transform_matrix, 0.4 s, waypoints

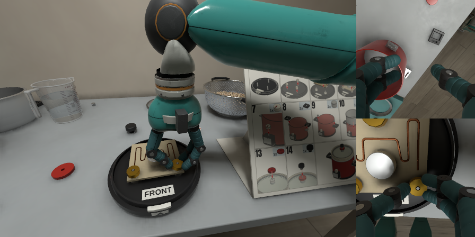R 404 -37 53, 0 0 -100, 12 -99 0, 14, tips 0 -15 144, 12 16 146, -12 16 146. L 440 369 302, -1 0 -100, -87 -49 1, 40, tips 0 29 146, 12 -28 147, -12 -28 146. Base. Head -8 29. Camera 198 -12 270, 87 -12 -48, -14 -99 0
right matrix: 0.992 0.123 -0.003 0.404 0.123 -0.992 -0.004 -0.037 -0.004 0.004 -1.000 0.053; gripper: 0.014; thumb: 0.000 -0.015 0.144; index: 0.012 0.016 0.146; middle: -0.012 0.016 0.146
left matrix: 0.493 -0.870 -0.006 0.440 -0.870 -0.493 -0.005 0.369 0.001 0.007 -1.000 0.302; gripper: 0.040; thumb: 0.000 0.029 0.146; index: 0.012 -0.028 0.147; middle: -0.012 -0.028 0.146
base: 0.000 0.000 0.000
head: -0.138 0.505

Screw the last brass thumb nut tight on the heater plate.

right matrix: 0.993 0.119 -0.005 0.404 0.119 -0.993 -0.007 -0.038 -0.006 0.007 -1.000 0.054; gripper: 0.023; thumb: 0.000 -0.020 0.144; index: 0.012 0.021 0.146; middle: -0.012 0.021 0.146
left matrix: 0.493 -0.870 -0.005 0.440 -0.870 -0.493 -0.004 0.369 0.001 0.006 -1.000 0.303
